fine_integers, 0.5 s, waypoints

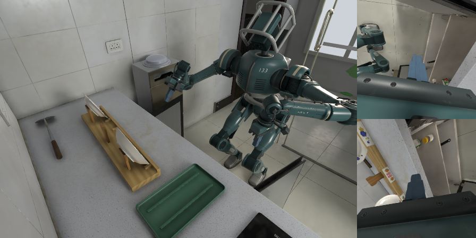R 545 -266 472, 63 -3 -78, -76 15 -63, 0. L 449 260 422, 6 -10 -99, 99 -13 7, 0. Base. Camera 1144 560 1057, -52 -63 -58, -76 65 -3
54454,-26616,47212,-16676,19578,-6234,0,44908,26040,42249,22788,19967,-370,0,0,0,0

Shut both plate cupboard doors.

47710,-36951,42104,-13840,21420,-3677,0,44505,37978,37536,21098,17344,2031,47,17,7,1
